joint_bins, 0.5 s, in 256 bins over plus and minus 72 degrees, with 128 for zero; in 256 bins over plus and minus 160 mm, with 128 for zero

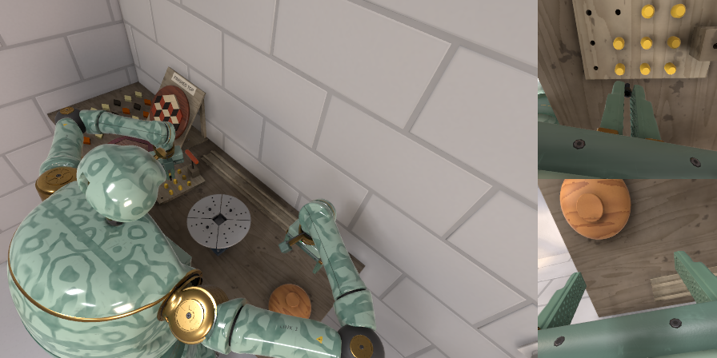R joints 130 71 -110 124 138 -111 95, 409 -320 192, 0 0 -100, 13 99 0, 99. L joints 94 62 -84 127 123 -112 -17, 413 258 112, 0 0 -100, 88 -47 0, 9. Torso joints 257. Base. Camera -29 -420 992, 58 33 -75, 59 -80 10

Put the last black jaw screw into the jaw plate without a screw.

128 128 128 128 128 128 128 230 158 90 110 125 140 140 241 0 128 128 128 128
